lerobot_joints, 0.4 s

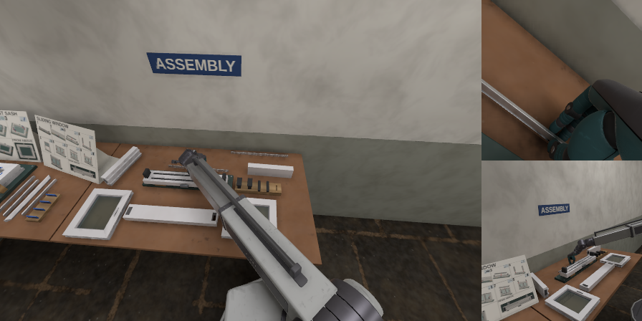R joints -40 77 277 -30 -50 55, 725 491 19, 1 1 -100, 100 -1 1, 5, tips 15 36 122, 24 57 122, 6 56 124, -9 31 78, -18 32 71. Torso joints 695. Base. Head 5 48. Camera 33 180 873, 67 6 -74, 9 -100 0
{"j1.pos": -40.1, "j2.pos": 76.6, "j3.pos": 276.8, "j4.pos": -30.3, "j5.pos": -50.5, "j6.pos": 54.9, "grip.pos": 5, "thumb_x.pos": 14.8, "thumb_y.pos": 36.4, "thumb_z.pos": 122.1, "index_x.pos": 23.9, "index_y.pos": 56.5, "index_z.pos": 121.6, "middle_x.pos": 6.3, "middle_y.pos": 56.3, "middle_z.pos": 123.6, "ring_x.pos": -8.9, "ring_y.pos": 31.5, "ring_z.pos": 78.4, "little_x.pos": -18.2, "little_y.pos": 31.8, "little_z.pos": 70.7, "t1.pos": 694.5, "forward.pos": 0.0, "left.pos": 0.0, "turn_left.pos": 0.0, "pan.pos": 4.9, "tilt.pos": 48.0}

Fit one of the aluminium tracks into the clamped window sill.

{"j1.pos": -40.1, "j2.pos": 76.6, "j3.pos": 277.4, "j4.pos": -30.3, "j5.pos": -50.5, "j6.pos": 54.9, "grip.pos": 1, "thumb_x.pos": 15.8, "thumb_y.pos": 44.0, "thumb_z.pos": 119.6, "index_x.pos": 23.1, "index_y.pos": 53.8, "index_z.pos": 120.8, "middle_x.pos": 6.3, "middle_y.pos": 51.6, "middle_z.pos": 121.6, "ring_x.pos": -8.9, "ring_y.pos": 30.5, "ring_z.pos": 74.9, "little_x.pos": -17.2, "little_y.pos": 31.3, "little_z.pos": 68.2, "t1.pos": 694.4, "forward.pos": 0.1, "left.pos": 0.0, "turn_left.pos": 0.0, "pan.pos": 4.8, "tilt.pos": 48.0}
